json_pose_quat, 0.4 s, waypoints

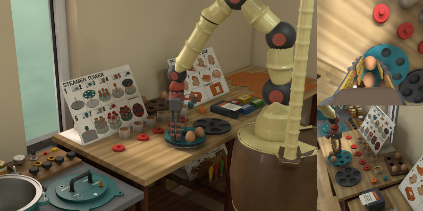R 454 -52 58, 0 0 -100, 9 -100 0, 42. Base. Camera 75 1824 928, 22 -91 -36, -97 -24 0
{"arm": {"position": [0.454, -0.052, 0.058], "rotation": [0.001, -0.999, -0.047, -0.001], "gripper": 0.042}, "base": [0.000, 0.000, 0.000]}

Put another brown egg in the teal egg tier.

{"arm": {"position": [0.454, -0.051, 0.056], "rotation": [0.001, -0.999, -0.045, -0.001], "gripper": 0.057}}
